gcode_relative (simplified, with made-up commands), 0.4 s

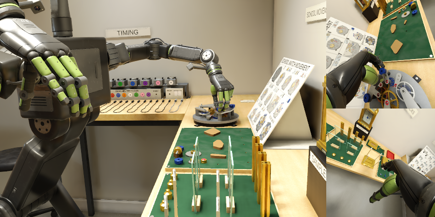R 349 -457 254, 0 0 -100, 100 0 0, 96, tips 15 -12 123, 21 106 124, 4 106 125, -13 107 122, -28 104 102. L 453 382 68, 0 0 -100, -65 76 0, 17, tips 16 -30 124, 24 -62 125, 5 -62 125, -10 -43 56, -22 -41 51. Base. Camera 684 -835 344, -36 91 -21, 93 35 -5

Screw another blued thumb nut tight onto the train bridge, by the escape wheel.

T2 G91 G1 X0.0 Y0.4 Z0.0 A-0.1 B-0.2 C-42.2 S1.7
